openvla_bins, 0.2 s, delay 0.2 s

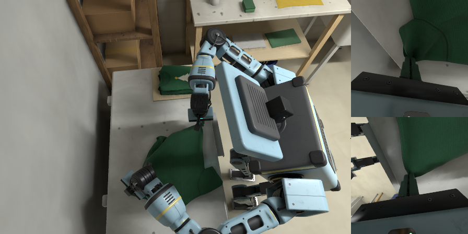R 125 33 1167, 13 46 88, -99 8 10, 3. L -201 316 1034, -42 46 78, 70 71 -4, 2. Base. Camera 1940, -3 -48 -88

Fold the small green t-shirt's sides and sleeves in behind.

132 131 128 129 132 130 9 130 129 130 128 130 127 5 128 128 128
